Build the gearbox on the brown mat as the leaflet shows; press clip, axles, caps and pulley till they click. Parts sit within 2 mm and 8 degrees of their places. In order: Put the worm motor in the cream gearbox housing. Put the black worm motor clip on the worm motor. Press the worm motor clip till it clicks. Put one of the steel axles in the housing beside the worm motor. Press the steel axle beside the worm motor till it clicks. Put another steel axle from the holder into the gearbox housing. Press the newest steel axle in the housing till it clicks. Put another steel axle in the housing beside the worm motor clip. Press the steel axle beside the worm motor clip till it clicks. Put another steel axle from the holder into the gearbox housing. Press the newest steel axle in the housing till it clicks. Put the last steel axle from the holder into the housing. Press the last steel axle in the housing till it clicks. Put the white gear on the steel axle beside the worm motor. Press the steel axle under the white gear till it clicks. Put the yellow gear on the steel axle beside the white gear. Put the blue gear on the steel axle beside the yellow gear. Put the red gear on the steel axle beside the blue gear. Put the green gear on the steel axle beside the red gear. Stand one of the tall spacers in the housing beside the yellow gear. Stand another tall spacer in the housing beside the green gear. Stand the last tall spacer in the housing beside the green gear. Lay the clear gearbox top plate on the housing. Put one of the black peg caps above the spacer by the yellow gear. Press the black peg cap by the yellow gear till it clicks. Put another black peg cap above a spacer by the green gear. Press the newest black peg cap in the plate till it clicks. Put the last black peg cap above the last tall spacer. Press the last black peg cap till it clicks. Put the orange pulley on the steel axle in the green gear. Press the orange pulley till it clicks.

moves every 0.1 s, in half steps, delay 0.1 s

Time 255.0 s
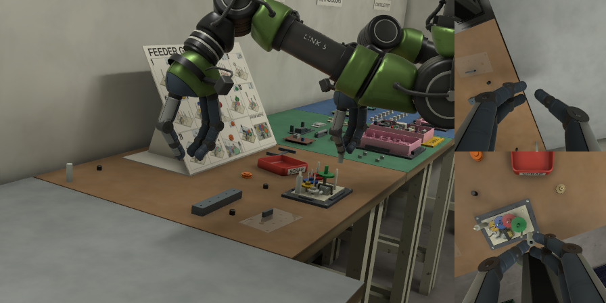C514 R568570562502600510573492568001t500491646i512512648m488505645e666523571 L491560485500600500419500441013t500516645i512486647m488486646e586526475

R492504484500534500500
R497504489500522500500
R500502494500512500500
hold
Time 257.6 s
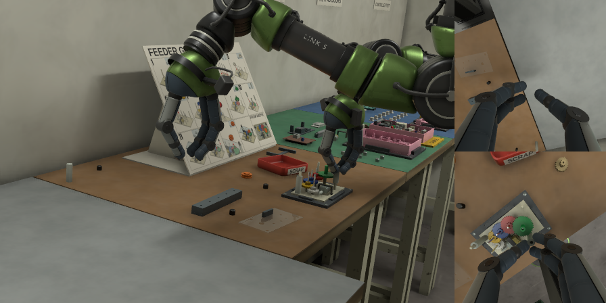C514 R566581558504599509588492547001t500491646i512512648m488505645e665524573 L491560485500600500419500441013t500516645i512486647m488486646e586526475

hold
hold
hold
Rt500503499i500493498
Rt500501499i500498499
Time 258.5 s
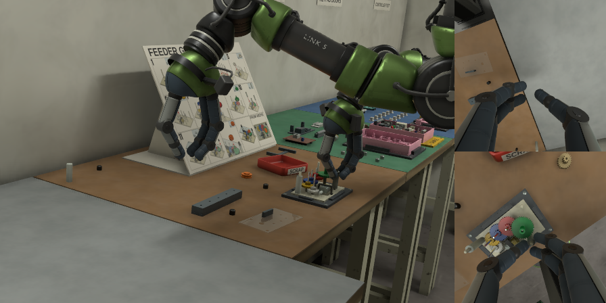C514 R566583558504600509588492547004t500489646i512514648m488506645e665524573 L491560485500600500419500441013t500516645i512486647m488486646e586526475

Rt500494500i500503499m500506501
Rt500496500i500500499m500506501
hold
Rm500503501
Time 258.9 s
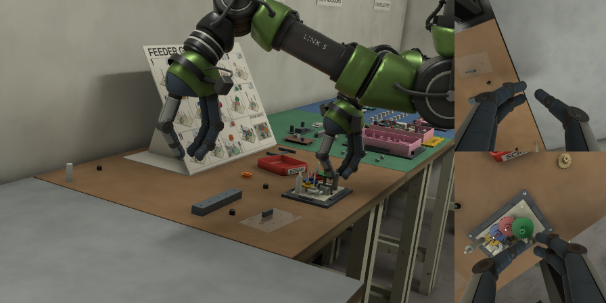C514 R566583558504600509588492547014t500484646i512516647m488513646e665524573 L491560485500600500419500441013t500516645i512486647m488486646e586526475

R502498499
R502494499
R502486499
R502468500
R502454500
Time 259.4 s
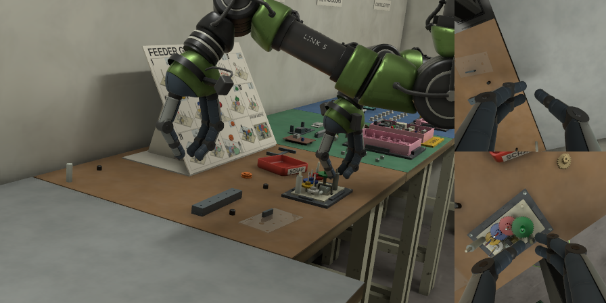C514 R566582558504600509588492547015t500484646i512516647m488515647e665524574 L491560485500600500419500441013t500516645i512486647m488486646e586526475

R502458500
hold
hold
hold
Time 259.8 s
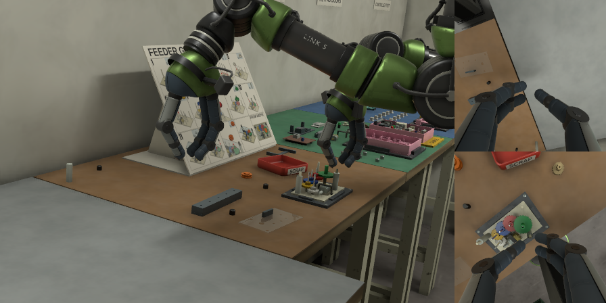C514 R566576558504600509588492547015t500484646i512516647m488515647e665524573 L491560485500600500419500441013t500516645i512486647m488486646e586526475

hold
R502488507500498500500 L486500513504500501500t500503500i500497500m500496500
R505478514500492500500 L470502530506500501500
R505474520500478502500 L446506552510500502500m500497500
R507480522498460501500 L427510568512500501500
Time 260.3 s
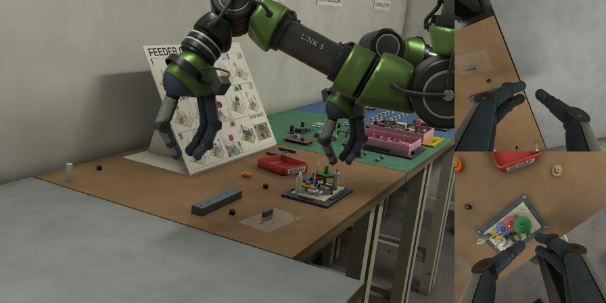C514 R566575559504600509587492548015t500484646i512516647m488515647e665524573 L489560487500600501419501441017t500517645i512484647m488484646e584526476

R509484529498442500500 L414514582514500501500
R510484533498430500500 L408516588516500502500
R511484540498420500500 L405516592516498502500
R510486542498414501500 L405518592518498502500
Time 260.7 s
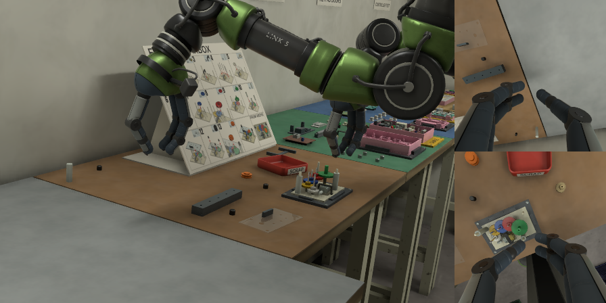C514 R567572564501600509571493570015t500484646i512516647m488515647e665524570 L475562499500600508419505441019t500519645i512483647m488483646e570525480

R512486544498412501500 L405518592518500502500
R512488544498412501500 L405520592517500504500
R514488545500416506500 L405522592517500504500
R513490547504420516500 L405524592516500504500
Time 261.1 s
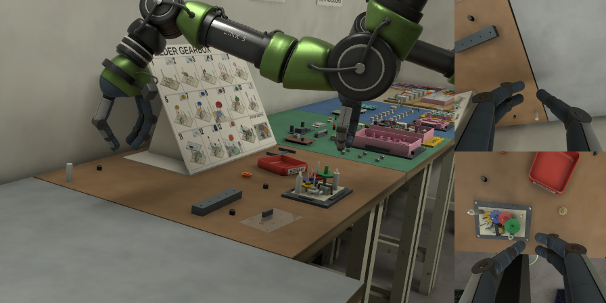C514 R569569571496600507528494596015t500484646i512516647m488515647e660525567 L459566515499598518420510441019t500519645i512483647m488483646e554520487

R517492548513426530500 L404526589516500502500
R519492548520432542500 L405528590516500502500
R519494546530436547500 L416528582516500504500
R520494544538436545500 L429526571514498503500
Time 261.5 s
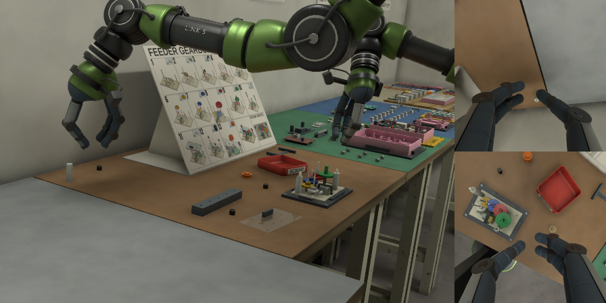C514 R571568579479597508486489598015t500484646i512516647m488515647e661524564 L442571531498596527419515442019t500519645i512483647m488483646e538510494

R517496539544434538500 L446520552512498503500
R514496536550432531500 L462516536
R511496532552432521500 L481510520505500503500
R511498530554432514500
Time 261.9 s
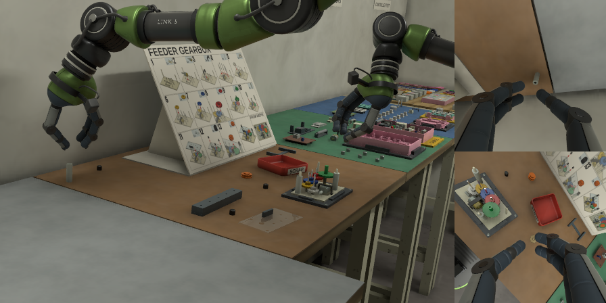C514 R573567587452586516457461581015t500484646i512516647m488515647e671521558 L431575541497594533420518443019t500519645i512483647m488483646e525498501

R512498528554430505500
R512498528552430499500
R508496527552428490500 L502496499500500500500
R508496527549430483500
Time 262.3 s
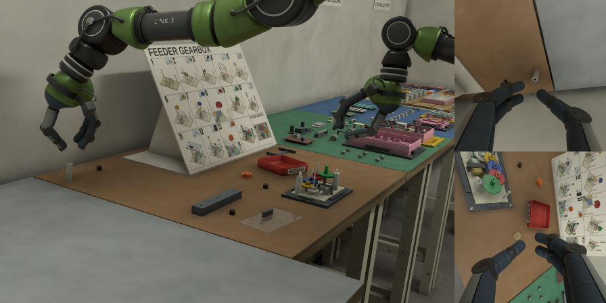C514 R574567592440578519434438543015t500484646i512516647m488515647e676519557 L430575542496594534419517443019t500519645i512483647m488483646e524497501

R506496526547430477500 L500498498
R507496529545430470500
R507496529542430465500
R507496531537432460500
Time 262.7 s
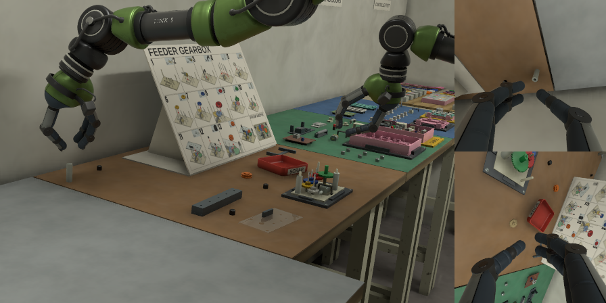C514 R575566597442580516419442494015t500484646i512516647m488515647e675520560 L430575542496594534420518443019t500519645i512483647m488483646e523497501

R506496532532434454500
R506496534527434449500
R507496539518436445500
R506496543511436441500
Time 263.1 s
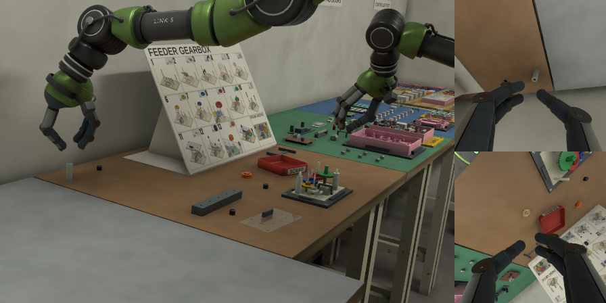C514 R576566602457589513418468452015t500484646i512516647m488515647e668523563 L430575542496594534420518443019t500519645i512483647m488483646e523497501

R508494551499438440500
R507496553492438442500
R511496554491432454500
R512498552494426468500
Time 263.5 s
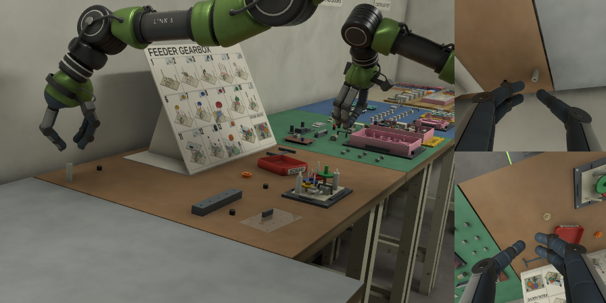C514 R578566610486599504436495424015t500484646i512516647m488515647e654526566 L430575542496594534420518443019t500519645i512483647m488483646e523497501

R515500549498418483500
R516502545500416494500
R515504541502418499500
R511502538501424502500
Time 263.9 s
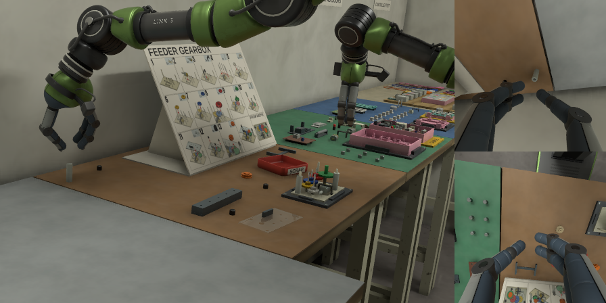C514 R580566618501600499475499403015t500484646i512516647m488515647e652526566 L430576542496594534419518443019t500519645i512483647m488483646e524497501

R508504533503436503500
R508504527501450502500
R506504518501464502500
R506502510502476500500
